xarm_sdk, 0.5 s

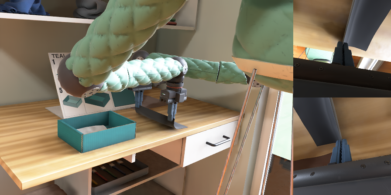R 766 -294 852, -1 0 -100, 14 99 0, 2. L 555 -265 852, 0 0 -100, -13 -99 0, 2. Base. Camera -83 670 1221, 62 -74 -25, -75 -65 7
right.set_servo_cartesian([765.8, -293.9, 852.0, 179.8, -0.4, 172.2])
right.set_gripper_position(16)
left.set_servo_cartesian([554.7, -264.6, 852.2, -180.0, 0.0, -7.6])
left.set_gripper_position(16)
base.move(0.0, 0.0, 0.0)

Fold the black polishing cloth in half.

right.set_servo_cartesian([769.0, -266.4, 827.3, 179.8, -0.2, 172.2])
right.set_gripper_position(0)
left.set_servo_cartesian([558.2, -237.3, 827.3, -180.0, 0.0, -7.5])
left.set_gripper_position(0)
